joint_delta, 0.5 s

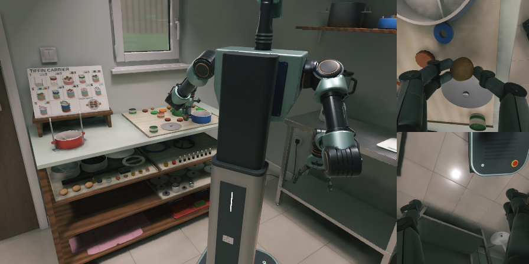R joints -50 17 139 11 -87 -77, 161 -268 794, 0 0 -100, 0 100 0, 126, tips 0 -75 146, 12 74 147, -12 74 147. L joints 19 43 76 31 -96 37, 488 567 869, 1 17 -99, -67 -73 -13, 30, tips 0 24 145, 12 -23 146, -12 -24 146. Torso joints 741. Base. Camera -1018 -259 1465, 83 40 -38, 45 -89 3

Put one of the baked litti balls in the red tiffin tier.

Ri500500500m500500500 L538665424663525149486t500488496i500508498m500510497 B500500500
